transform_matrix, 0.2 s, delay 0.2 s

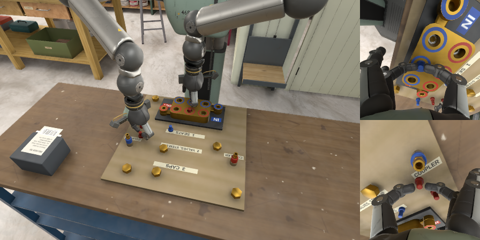R 549 -135 26, -2 -3 -100, -48 -88 4, 18, tips 0 -19 128, 23 100 131, 0 17 131, -23 103 129. L 364 22 58, -4 -2 -100, 94 35 -4, 8, tips 0 15 129, 23 -77 145, 0 -11 131, -23 -79 145. Base. Camera 1013 140 618, -68 -18 -71, -24 97 -2
right matrix: 0.876 -0.481 -0.023 0.549 -0.482 -0.876 -0.029 -0.135 -0.006 0.037 -0.999 0.026; gripper: 0.018; thumb: 0.000 -0.019 0.128; index: 0.023 0.100 0.131; middle: 0.000 0.017 0.131; ring: -0.023 0.103 0.129
left matrix: -0.350 0.936 -0.037 0.364 0.937 0.349 -0.015 0.022 -0.001 -0.040 -0.999 0.058; gripper: 0.008; thumb: 0.000 0.015 0.129; index: 0.023 -0.077 0.145; middle: 0.000 -0.011 0.131; ring: -0.023 -0.079 0.145
base: 0.000 0.000 0.000

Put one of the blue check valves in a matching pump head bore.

right gripper: 0.007; thumb: 0.000 -0.015 0.128; index: 0.023 0.103 0.129; middle: 0.000 0.009 0.131; ring: -0.023 0.102 0.129
left matrix: -0.350 0.936 -0.037 0.364 0.937 0.350 -0.015 0.022 -0.002 -0.040 -0.999 0.058; gripper: 0.014; thumb: 0.000 0.019 0.129; index: 0.023 -0.080 0.144; middle: 0.000 -0.016 0.131; ring: -0.023 -0.082 0.144
